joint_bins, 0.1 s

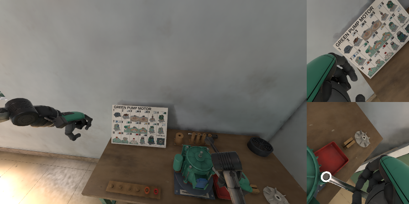R joints -10 2 -8 126 -32 -112 69, 315 -260 216, -10 11 -99, 24 -96 -13, 0, tips 17 35 107, 19 54 108, 7 44 65, -10 42 57, -22 41 52. L joints 33 105 -45 128 78 -38 25, 388 349 371, 0 0 -100, -98 21 0, 15, tips 17 -26 106, 18 -68 108, 6 -44 74, -10 -40 66, -21 -39 59. Torso joints 435. Base. Camera 89 10 755, 83 9 -55, 11 -99 0

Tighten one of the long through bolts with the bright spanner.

127 131 129 129 132 131 122 0 128 128 128 128 128 128 128 128 128 128 128 128 128 128 128 128 128 128 128 128 128 128 39 128 128 128 128 128 128 128 128 128 128 128 128 128 128 128 128 128 128 128
